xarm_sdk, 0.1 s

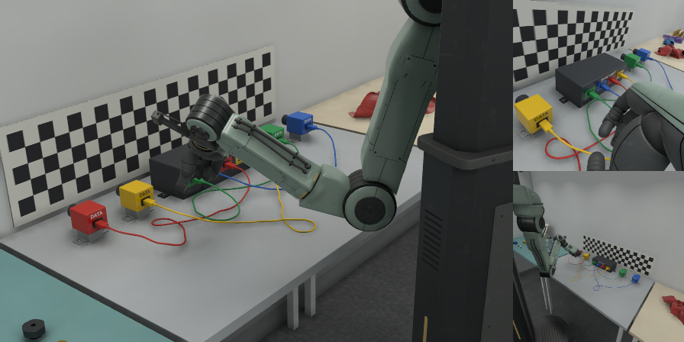R 440 342 125, 28 30 -91, 73 -68 0, 12, tips 22 34 128, 23 79 130, 8 52 89, -13 49 79. Base. Camera -908 787 744, 84 -38 -39, -43 -90 -3
arm.set_servo_cartesian([439.7, 341.9, 125.2, -179.9, -24.3, 46.9])
arm.set_gripper_position(89)
arm.move_thumb(22.0, 34.3, 128.3)
arm.move_index(23.1, 78.9, 130.4)
arm.move_middle(8.2, 52.1, 89.3)
arm.move_ring(-13.5, 48.5, 79.4)
base.move(0.0, 0.0, 0.0)

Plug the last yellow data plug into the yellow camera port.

finish()
